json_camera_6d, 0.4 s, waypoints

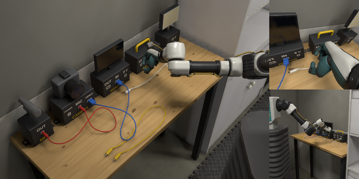R 39 -95 1428, -49 67 56, -13 -69 71, 13, tips 17 27 107, 17 67 108, 6 43 74, -10 40 66, -22 39 59. Base. Camera 1018, 1 -72 -69
{"arm": {"position": [0.039, -0.095, 1.428], "rotation": [-0.861, -0.280, -0.425, -0.129, -0.688, 0.714], "gripper": 0.013, "thumb": [0.017, 0.027, 0.107], "index": [0.017, 0.067, 0.108], "middle": [0.006, 0.043, 0.074], "ring": [-0.010, 0.040, 0.066], "little": [-0.022, 0.039, 0.059]}, "base": [0.000, 0.000, 0.000]}

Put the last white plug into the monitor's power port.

{"arm": {"position": [0.003, -0.060, 1.412], "rotation": [-0.798, -0.117, -0.591, -0.396, -0.638, 0.660], "gripper": 0.014, "thumb": [0.017, 0.026, 0.106], "index": [0.017, 0.067, 0.108], "middle": [0.006, 0.043, 0.074], "ring": [-0.010, 0.040, 0.066], "little": [-0.021, 0.039, 0.059]}, "base": [0.000, 0.000, 0.000]}
